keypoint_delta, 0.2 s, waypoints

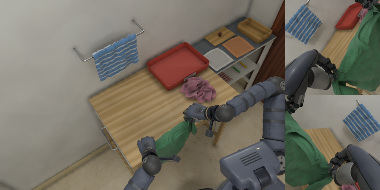R 153 1014 558, -10 98 16, -86 -17 49, 0, tips 14 45 122, 20 58 125, 3 59 125, -13 53 122, -28 54 109. L -50 1033 425, -10 98 16, 10 17 -98, 0, tips 17 -45 122, 22 -57 126, 5 -53 125, -13 -49 122, -28 -51 109. Base. Camera 2099, -7 81 58, 100 8 0

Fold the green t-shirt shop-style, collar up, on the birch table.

R492519514501500499501500500t506534479i499476489m502488494r500500500l500500500 L491520512503500499502501499t504466479i497527487m500511494r500500500l500499500 B500500499
